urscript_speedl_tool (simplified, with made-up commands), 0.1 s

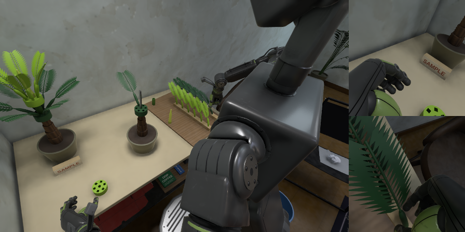R 301 676 880, -16 92 -35, 40 39 83, 13, tips 15 27 125, 15 66 125, 7 43 74, -10 40 66, -22 39 59. L -266 658 253, -5 58 81, 100 1 5, 58, tips 15 -11 124, 21 -83 126, 4 -83 125, -13 -84 122, -28 -85 109. Base. Camera 745, 6 66 75, 100 -9 0

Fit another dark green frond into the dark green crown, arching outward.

right: speedl(in_tool([0.000, 0.000, 0.000, 0.00, 0.00, 0.00]), a=5)
right: rq_move(242)
right: set_thumb([0.000, 0.000, 0.000])
right: set_index([0.000, 0.000, 0.000])
right: set_middle([0.000, 0.000, 0.000])
right: set_ring([0.000, 0.000, 0.000])
right: set_little([0.000, 0.000, 0.000])
left: speedl(in_tool([0.000, 0.000, 0.000, 0.00, 0.00, 0.00]), a=5)
left: rq_move(101)
left: set_thumb([0.000, 0.000, 0.000])
left: set_index([0.000, 0.000, 0.000])
left: set_middle([0.000, 0.000, 0.000])
left: set_ring([0.000, 0.000, 0.000])
left: set_little([0.000, 0.000, 0.000])
set_base([0.000, 0.000, 0.00])
